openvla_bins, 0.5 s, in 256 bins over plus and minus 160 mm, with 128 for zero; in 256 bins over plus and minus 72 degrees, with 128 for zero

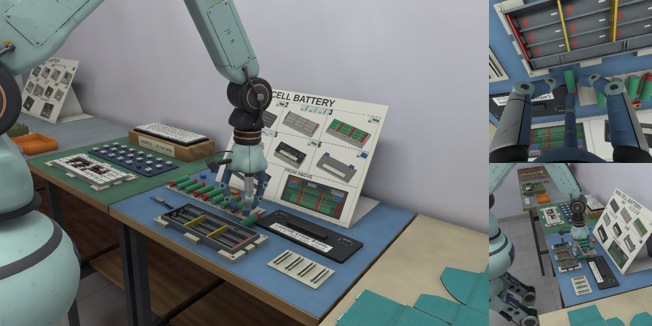R 0 95 871, -4 94 33, -15 -33 93, 31, tips 0 -23 147, 20 12 147, -20 11 147. Base. Camera 442, 2 -94 -34

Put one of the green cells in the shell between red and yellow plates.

133 131 141 131 68 105 55 128 128 128 128 128 128 128 128 128 128 128 128
